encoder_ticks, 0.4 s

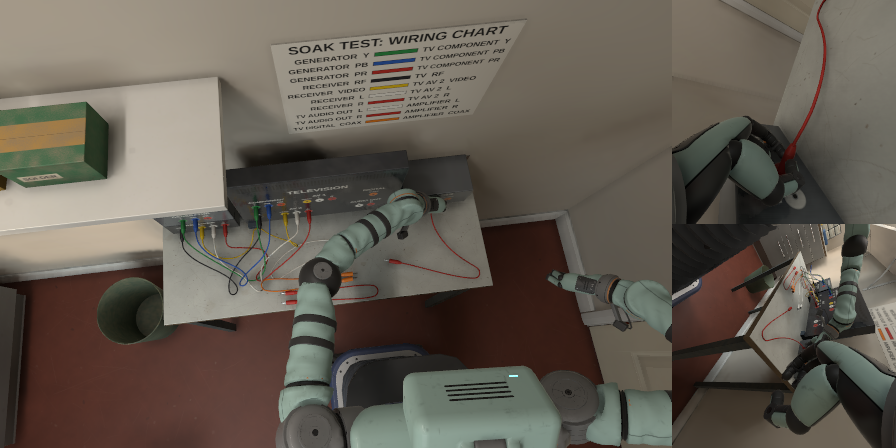R joints 66 126 -95 129 165 -24 -116, 344 -405 124, 39 -12 -91, 29 96 0, 8, tips 15 24 90, 15 54 92, 5 36 62. L joints 87 12 -83 53 101 -36 -39, 594 -135 32, 40 -3 -91, 6 100 0, 2, tips 19 -30 90, 15 -50 92, 6 -38 53. Torso joints 200. Base. Camera 224 171 1218, 28 -3 -96, -11 -99 0
2803,3477,969,3516,3920,1770,731,8,15,24,90,15,54,92,5,36,62,3034,2190,1104,2654,3196,1640,1605,2,19,-30,90,15,-50,92,6,-38,53,200,0,0,2048

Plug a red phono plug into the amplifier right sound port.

2806,3476,961,3516,3922,1773,723,8,15,24,90,15,54,91,5,36,62,3094,2248,1024,2786,3110,1680,1802,6,19,-26,90,15,-54,91,6,-38,54,202,0,0,2048
